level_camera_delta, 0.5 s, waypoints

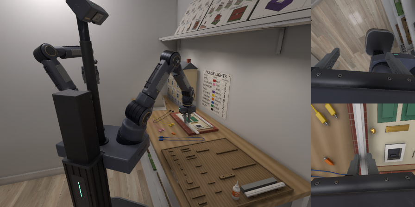R 212 523 1117, 0 100 -1, 97 0 26, 17. L -495 241 1264, 0 100 0, 94 0 -34, 110. Base. Camera 1471, -1 32 95, 100 3 0

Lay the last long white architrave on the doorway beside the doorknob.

R476512600500500500483 L500500500500500500500 B500500500
